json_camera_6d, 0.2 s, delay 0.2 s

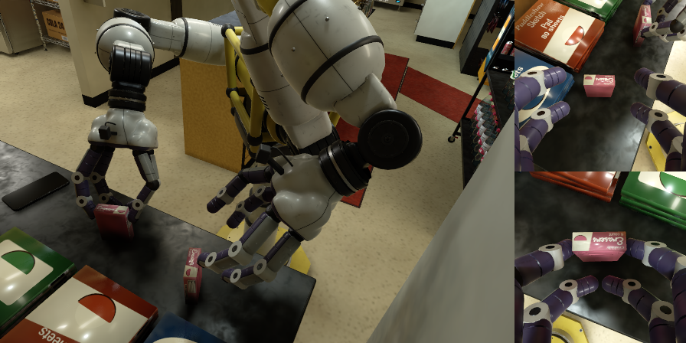R -335 89 807, -11 99 8, -99 -11 -1, 66, tips 30 -47 235, 29 45 235, -29 15 227, -29 -16 227. L -62 123 626, -76 50 41, 0 -63 78, 100, tips 29 62 235, 29 -63 234, -29 -63 234, -29 63 235. Camera 671, 9 -78 -62
{"right": {"position": [-0.335, 0.089, 0.807], "rotation": [0.006, 0.078, -0.997, -0.993, -0.114, -0.015], "gripper": 0.066, "thumb": [0.030, -0.047, 0.235], "index": [0.029, 0.045, 0.235], "middle": [-0.029, 0.015, 0.227], "ring": [-0.029, -0.016, 0.227]}, "left": {"position": [-0.062, 0.123, 0.626], "rotation": [-0.645, -0.596, -0.479, 0.005, -0.630, 0.777], "gripper": 0.100, "thumb": [0.029, 0.062, 0.235], "index": [0.029, -0.063, 0.234], "middle": [-0.029, -0.063, 0.234], "ring": [-0.029, 0.063, 0.235]}}

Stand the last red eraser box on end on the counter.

{"right": {"position": [-0.335, 0.090, 0.807], "rotation": [0.007, 0.079, -0.997, -0.993, -0.115, -0.016], "gripper": 0.095, "thumb": [0.030, -0.059, 0.235], "index": [0.029, 0.060, 0.235], "middle": [-0.029, 0.051, 0.233], "ring": [-0.029, -0.051, 0.233]}, "left": {"position": [-0.062, 0.123, 0.626], "rotation": [-0.645, -0.596, -0.479, 0.005, -0.630, 0.777], "gripper": 0.100, "thumb": [0.029, 0.062, 0.235], "index": [0.029, -0.063, 0.234], "middle": [-0.029, -0.063, 0.235], "ring": [-0.029, 0.063, 0.235]}}
